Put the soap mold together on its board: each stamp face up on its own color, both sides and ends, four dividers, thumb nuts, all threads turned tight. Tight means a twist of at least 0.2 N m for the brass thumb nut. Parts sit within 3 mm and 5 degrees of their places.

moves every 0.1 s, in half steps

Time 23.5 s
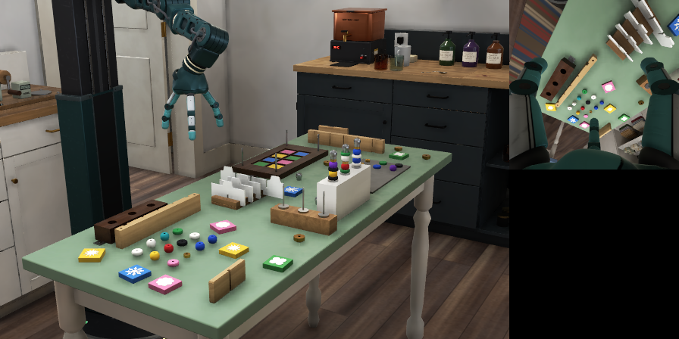C518 R458606665500600500590500457148t500416653i573542653m427542653e443530712

R500502500
R506504487493496497500
R514506467486490493500
R520506454480486491500
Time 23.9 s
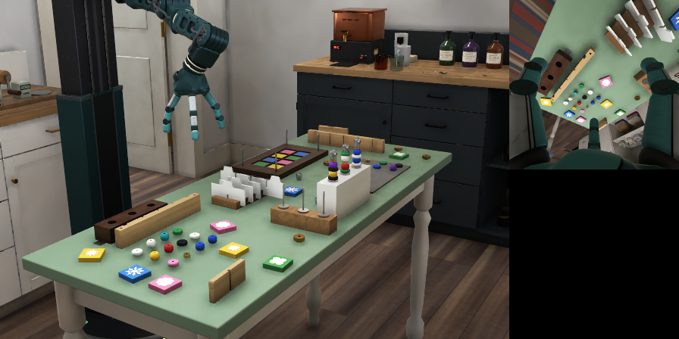C518 R460607660504600493592494461148t500416653i573542653m427542653e443529712

R522506450479484490500
R517506463483488492500
R508504483
hold
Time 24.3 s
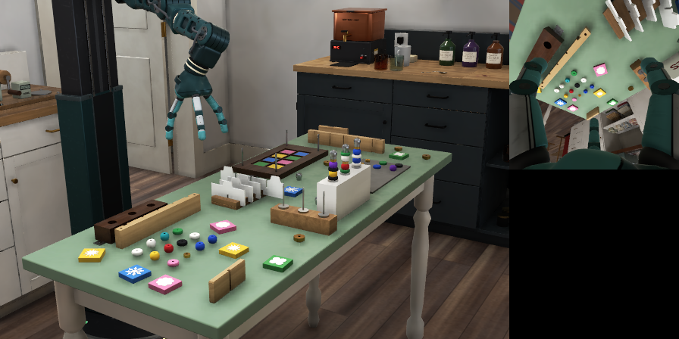C518 R463607654509598484594487468148t500416653i573542653m427542653e443530712

R500502500
hold
hold
hold
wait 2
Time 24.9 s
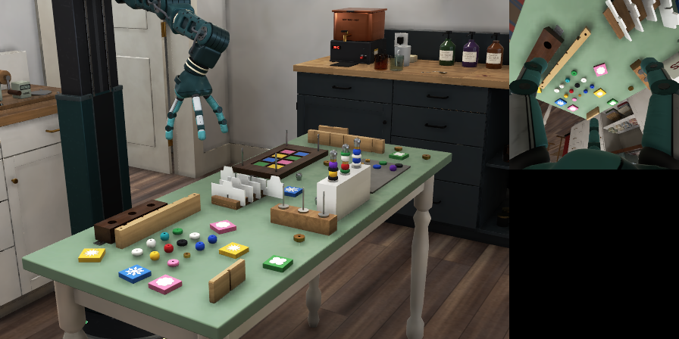C518 R462607654509598484594487468148t500416653i573542653m427542653e443530712

R502504499
hold
hold
hold
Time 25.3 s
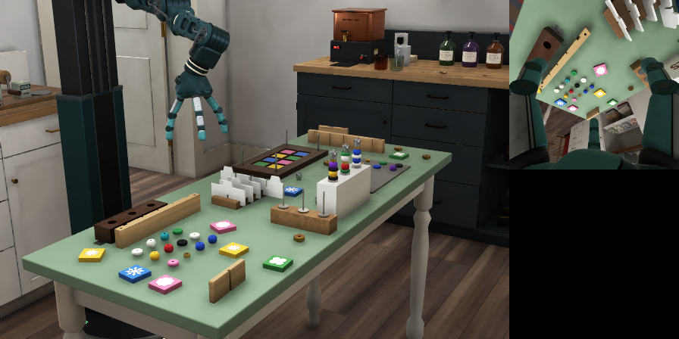C518 R463607654509598484594487468148t500416653i573542653m427542653e443531712

R499500498500496500500t500503500i497498500m503498500
R501500497500494500500t500509500i493496500m508496500
R501500494498492501500t500512500i490494500m510494500
R502502496t500510500i491495500m509495500
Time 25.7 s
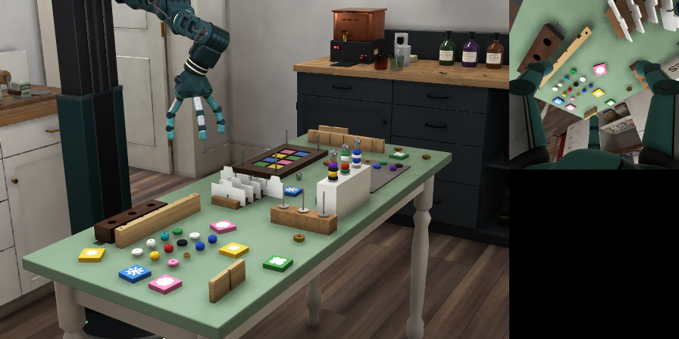C518 R463607653509598484595487473131t500426653i564537653m436537653e443530712

Rt500508500i491495500m509495500
Rt500505500i491495500m509495500
Rt500505500i491495500m509495500
Rt500506500i491495500m509495500
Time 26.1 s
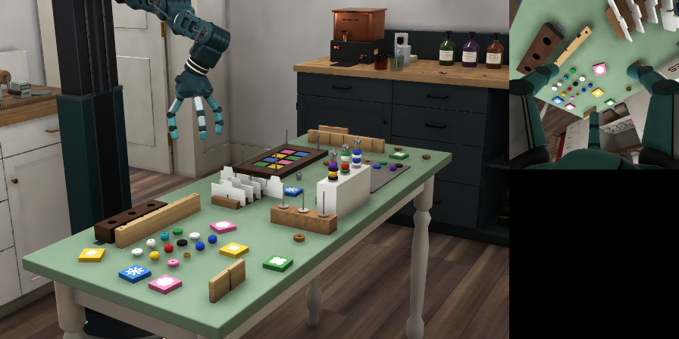C518 R463607653509598484595487473111t500434653i554531653m446531653e443530712

Rt500507500i491495500m509495500
Rt500508500i490494500m510494500
Rt500508500i490494500m510494500
Rt500508500i490494500m510494500
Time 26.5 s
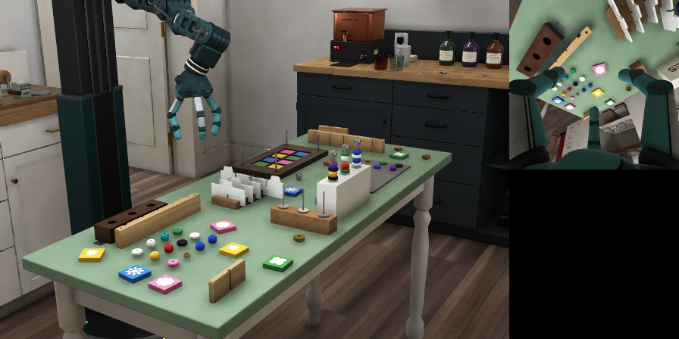C518 R463607653509598484595487473087t500443653i543525653m458524653e443530712

Rt500508500i496498500m504498500
Rt500508500i496498500m504498500
Rt500510500
Rt500503500i493496499m507496499
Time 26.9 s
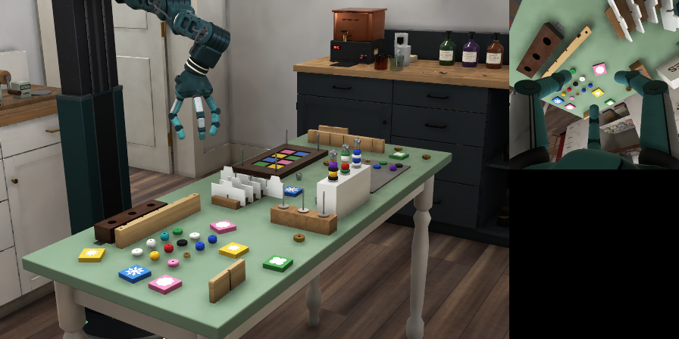C518 R463607653509598484595487473073t500454653i538522653m462522653e443530712

Rt500512498i482489495m518490495
Rt500502500i499499500m501499500
R502504499499498498500t500502500i505503501m495503501
R503506498500496500500
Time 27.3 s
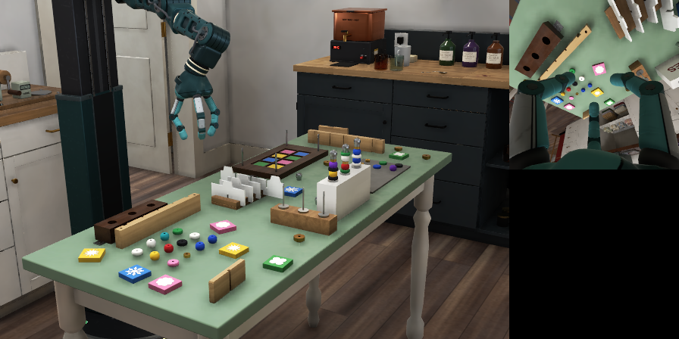C518 R463607653509598484596486474064t500458653i534520652m466520652e443529712

R503510498500492500500t500499500
R506516498502486499500
R508516497503482501500e499536510
R507520500501478502500e500550507
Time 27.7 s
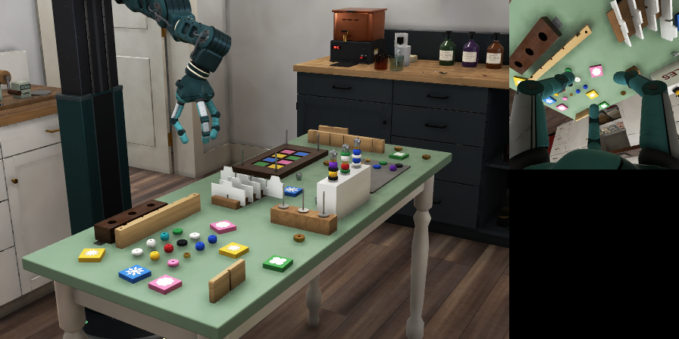C518 R464610653511598486598487485069t500457653i537521653m463521653e443536713

R508522502501474502500e499552513
R506524506502472503500e495556518
R500528512502470503500
R496524517503470505500
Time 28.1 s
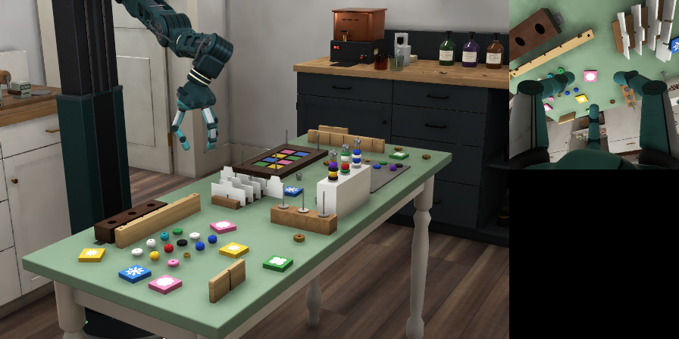C518 R465615655511599490599489506069t500457653i537521653m463521653e442549717

R492524522503470505500
R488522526503470505500
R483520532504470507500
R481516534503472508500
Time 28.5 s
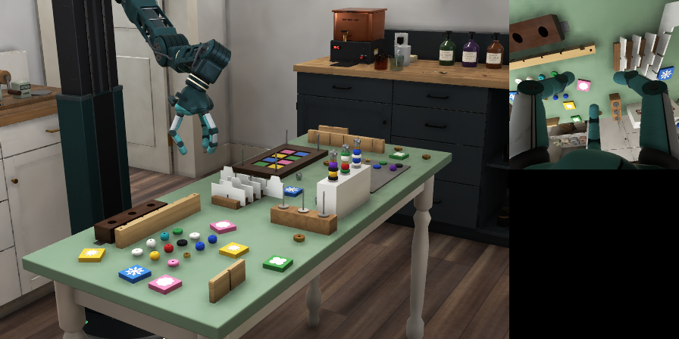C518 R462619661508600495596494528069t500457653i537521653m463521653e439564724

R478514536503474508500
R476512537504476507500
R477510534503480508500
R479508530503484508500
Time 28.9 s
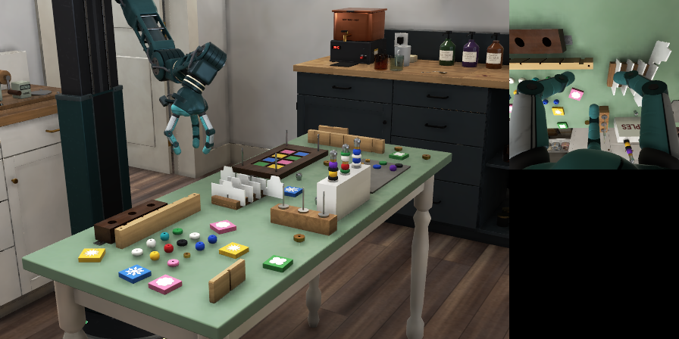C518 R456621669503600498590498544069t500457653i537521653m463521653e436576731

R481506526503486505500
R486504519502490503500
R491504513502494503500
R496502505
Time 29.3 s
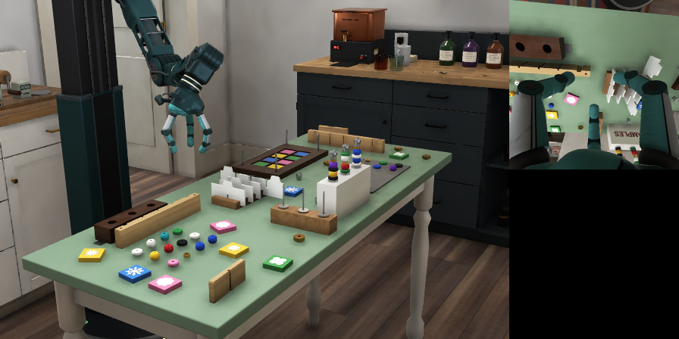C518 R454621673500600500587500550069t500457653i537521653m463521653e434580735

R498502501
hold
hold
B501500498
B503500492
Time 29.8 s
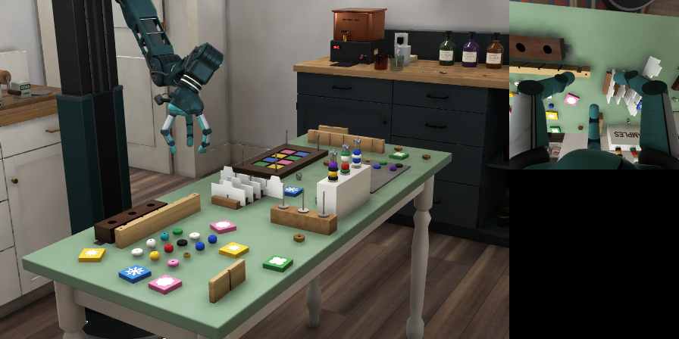C518 R453621672500600500587500550069t500457653i537521653m463521653e434580735

B505500483
R502504499 B508500473
R499504498 B511500464
B514499457
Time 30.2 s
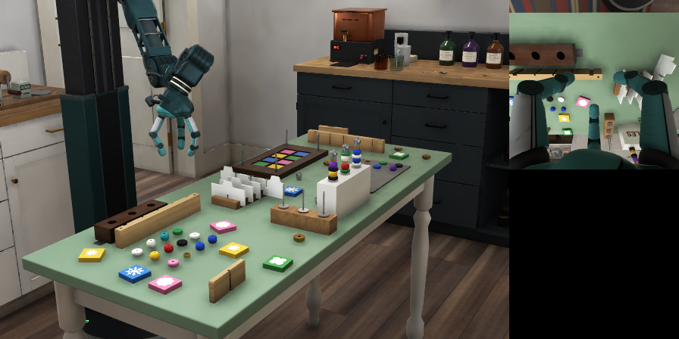C518 R445621665500600500591500542069t500457653i537521653m463521653e432581730

B516499449
B518499443
R499502499 B520499438
B522499432
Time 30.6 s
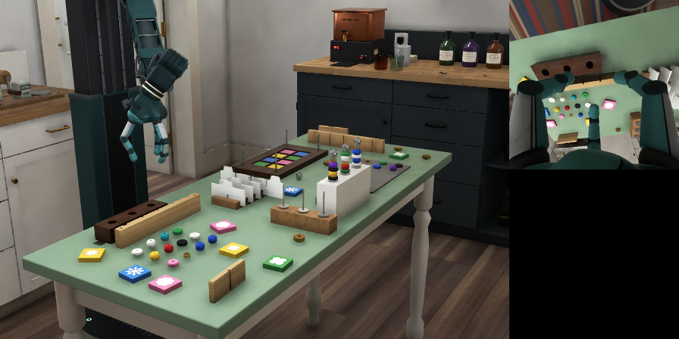C518 R428621652500600500597500525069t500457653i537521653m463521653e427581718

B523498427
B524498423
B525498422
B526498421
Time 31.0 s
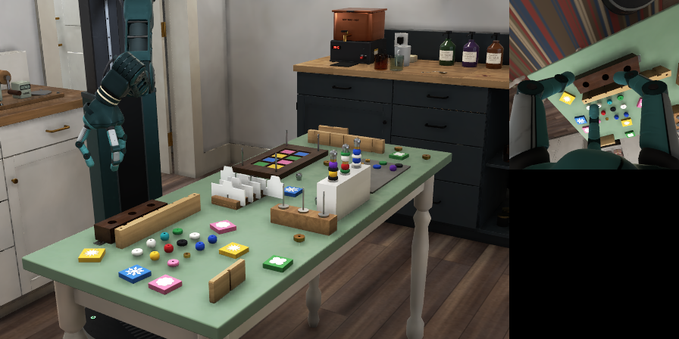C518 R402621639500600500600500501069t500457653i537521653m463521653e417581705

B526498420
B525498420
B525498422
B524498424
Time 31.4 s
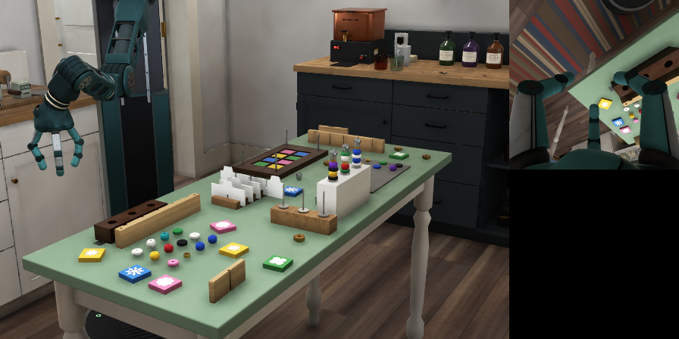C518 R373621633500600500597500477069t500457653i537521653m463521653e403581693

R498502499 B523498428
B522498432
B520498437
B518499444
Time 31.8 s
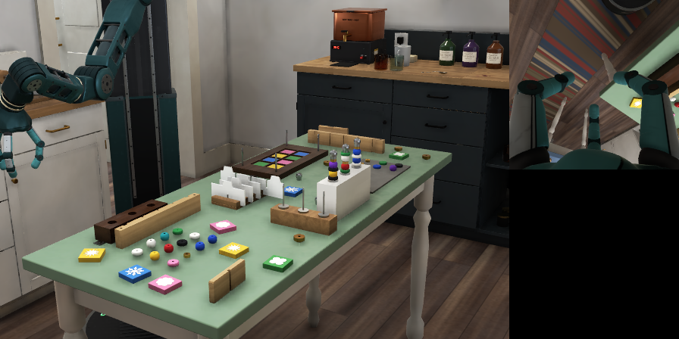C518 R348621633500600500590500457069t500457653i537521653m463521653e389580686

B516499451
R502502502 B514499457
R502502500 B511499464
B508499473
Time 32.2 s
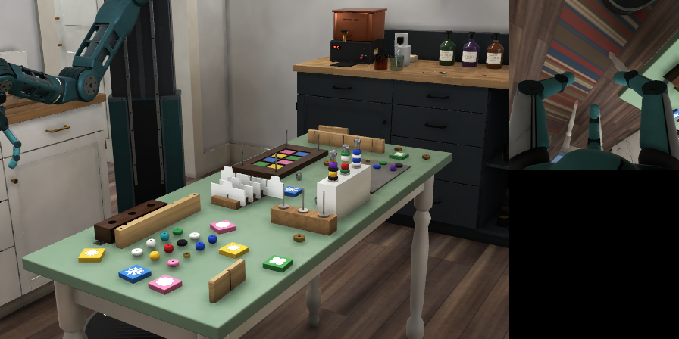C518 R333621636500600500585500447069t500457653i537521653m463521653e380581683

B506499482
R502500502 B503499490
R504502500 B502499500
B505499510
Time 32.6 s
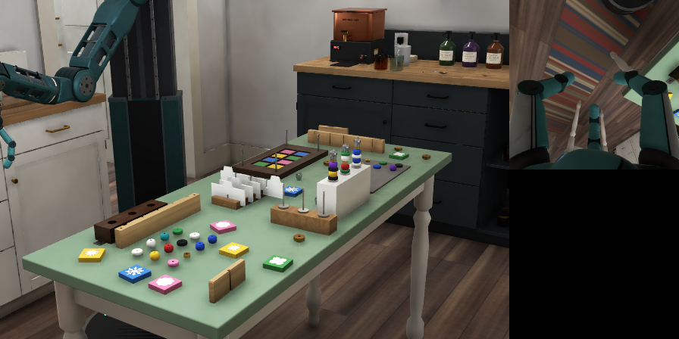C518 R331621636500600500584500445069t500457653i537521653m463521653e378581682

B511500522
B518500534
B523500545
R504504492 B528501555
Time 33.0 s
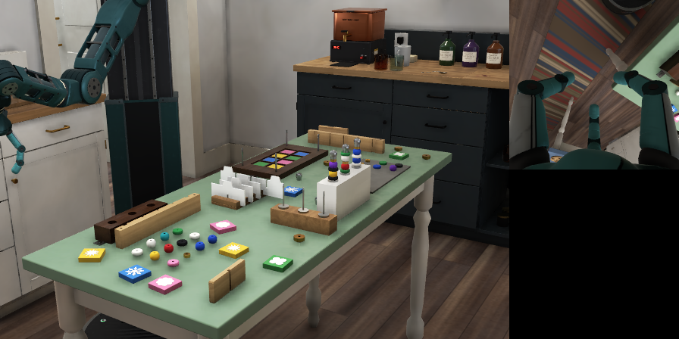C518 R344621621501600500588500453069t500457653i537521653m463521653e384581672

B532501565
B535502571
B538503577
B541503582
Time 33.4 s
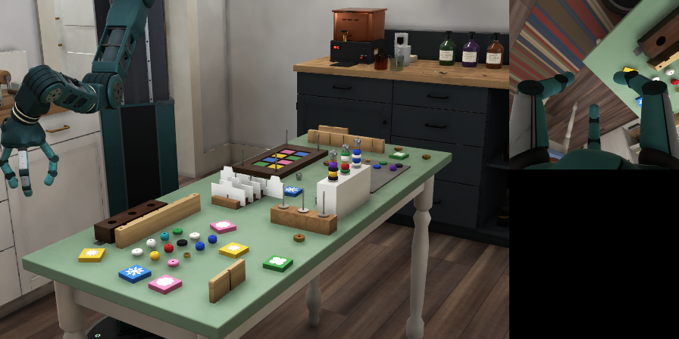C518 R375621594500600500596500473069t500457653i537521653m463521653e403580654

B542504583
B543504584
R504502501 B543504582
B542504579
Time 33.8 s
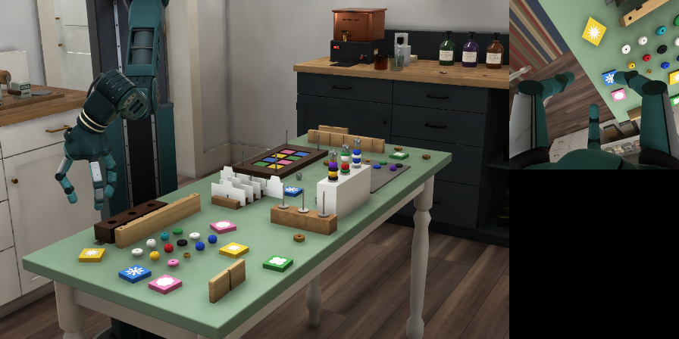C518 R417621572500600500600500497069t500457653i537521653m463521653e429580637

B540504576
B537503569
B534503561
R497500501 B530503554
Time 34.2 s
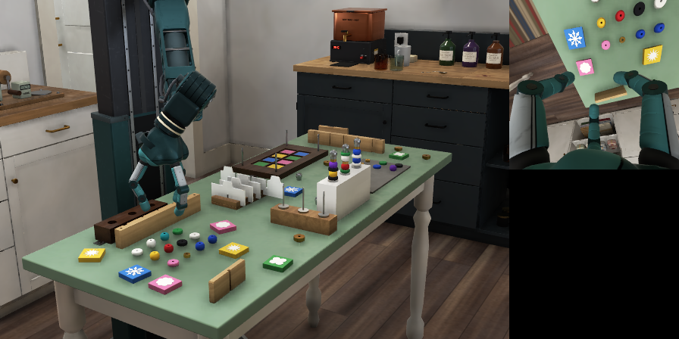C518 R457622562500600501598500518069t500457653i537521653m463521653e456580628

R494500501 B525502545
B520502534
B514502525
R488496505499500499500 B508501515
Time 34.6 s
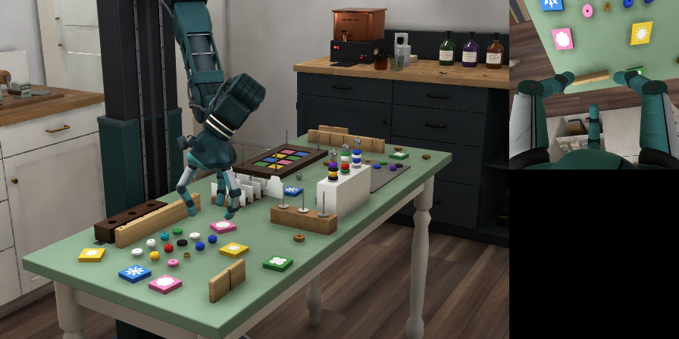C518 R477623558499600501596501527069t500457653i537521653m463521653e470581626

R481492512
hold
hold
hold
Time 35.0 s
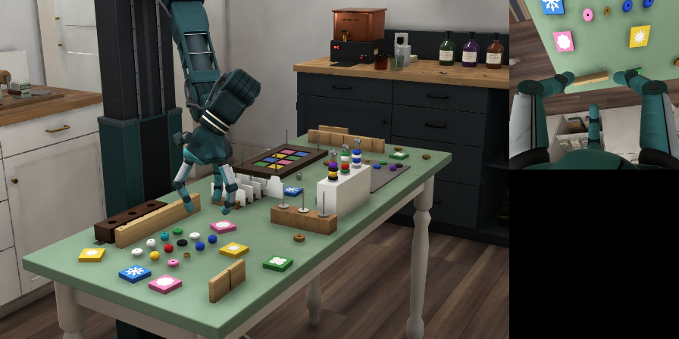C518 R475621560500600500596500528069t500457653i537521653m463521653e470582627

hold
hold
hold
R493496507
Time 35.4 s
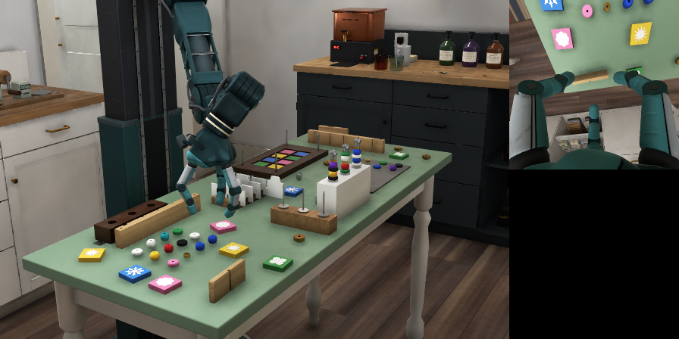C518 R477622559500600500596500528069t500457653i537521653m463521653e471582627

hold
hold
R500488503500498500500 B500500500
R500476511500494500500
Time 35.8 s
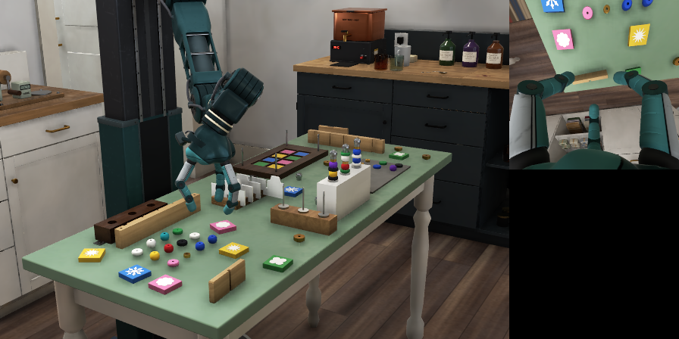C518 R477620560500600500596500529069t500457653i537521653m463521653e471582627

R498484537500482500500
R496500568500470500500
R497514588500458500500
R500524596500452500500
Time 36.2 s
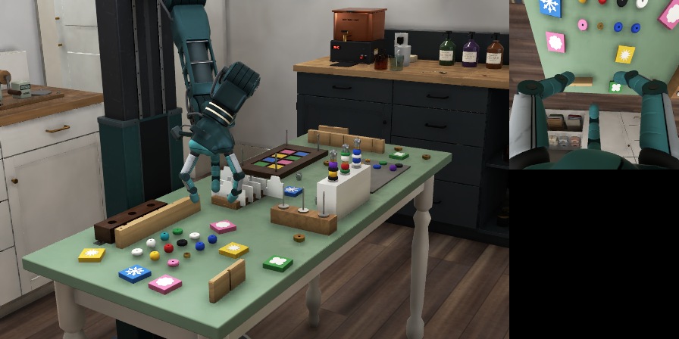C518 R477620575500600500585500552069t500457653i537521653m463521653e469591638

R500532596500450500500
R498538595501450499500
R498542595501452499500
R498544592500454500500
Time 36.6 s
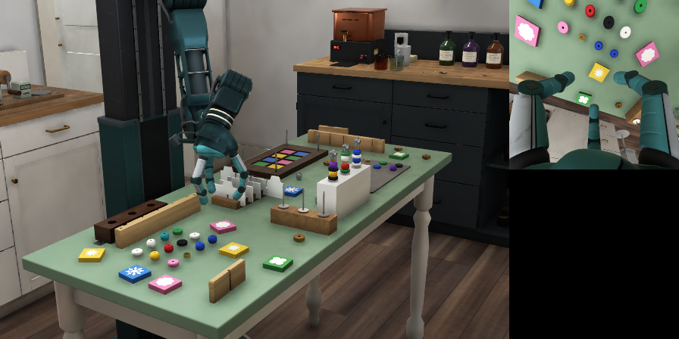C518 R477628595500600500560500580069t500457653i537521653m463521653e462602660

R498548589500454500500
R498552589501454499500
R499554588501456499500
R499556585500458500500
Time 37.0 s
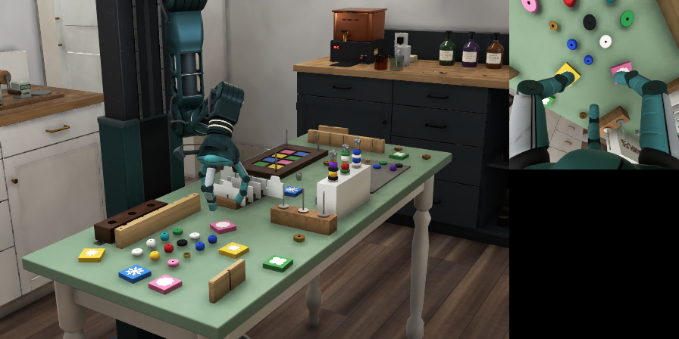C518 R477639614500600500530500595069t500457653i537521653m463521653e451606684

R498556578500460500500
R496552571501464499500
R497542555501472499500
R498526531500486500500
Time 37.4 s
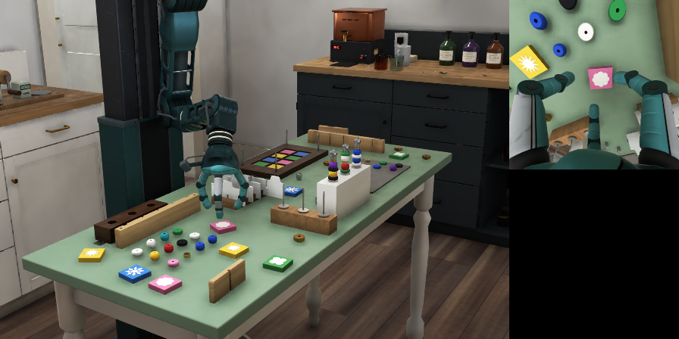C518 R477648627500600500507500600069t500457653i537521653m463521653e440603700

R497512511500496500500
hold
hold
R497500500
